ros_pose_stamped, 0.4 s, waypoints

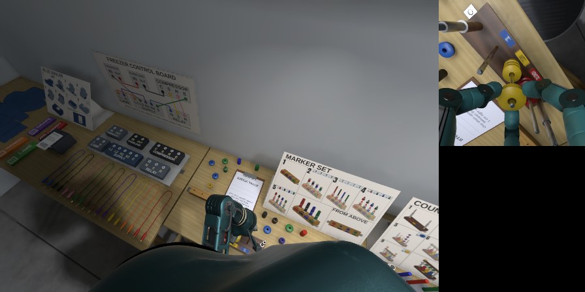R 209 -213 927, 0 0 -100, 61 79 0, 28, tips 0 -22 152, 19 11 152, -20 11 152. Base. Head -35 52. Camera 92 -43 1687, 51 -35 -79, -57 -82 0
pose: {position: {x: 0.2088, y: -0.2127, z: 0.9269}, orientation: {x: -0.324, y: -0.946, z: -0.001, w: 0.001}}
gripper: {position: 0.0280}
thumb: {thumb_x: 0.0000, thumb_y: -0.0218, thumb_z: 0.1520}
index: {index_x: 0.0193, index_y: 0.0112, index_z: 0.1523}
middle: {middle_x: -0.0197, middle_y: 0.0114, middle_z: 0.1518}
base: {forward: 0.0000, left: 0.0000, turn_left: 0.000}
head: {pan: -0.610, tilt: 0.907}

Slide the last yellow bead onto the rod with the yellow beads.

pose: {position: {x: 0.2089, y: -0.2127, z: 0.8744}, orientation: {x: -0.323, y: -0.946, z: 0.000, w: -0.001}}
gripper: {position: 0.0302}
thumb: {thumb_x: 0.0000, thumb_y: -0.0228, thumb_z: 0.1520}
index: {index_x: 0.0206, index_y: 0.0123, index_z: 0.1525}
middle: {middle_x: -0.0208, middle_y: 0.0114, middle_z: 0.1519}
head: {pan: -0.608, tilt: 0.907}
